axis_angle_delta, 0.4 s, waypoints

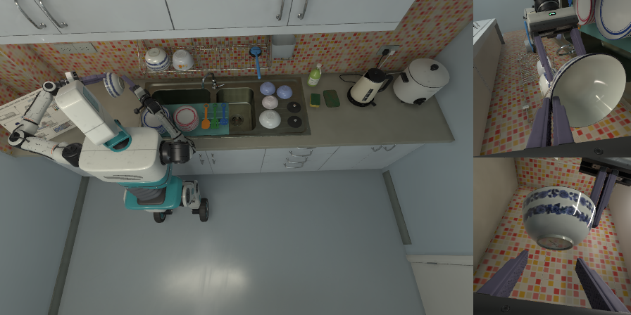R 566 139 281, 71 70 0, 0 0 100, 87. L 551 240 354, 47 -86 -21, -2 23 -97, 5. Base. Camera -387 -515 1350, 39 1 -92, -2 -100 -2

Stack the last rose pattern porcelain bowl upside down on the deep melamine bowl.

right position: -0.2 2.6 0.0
left position: 0.0 0.0 0.1; rotation: -0.90 -0.43 -0.02 0.3; gripper: 0.0
base: 0.0 0.0 0.0
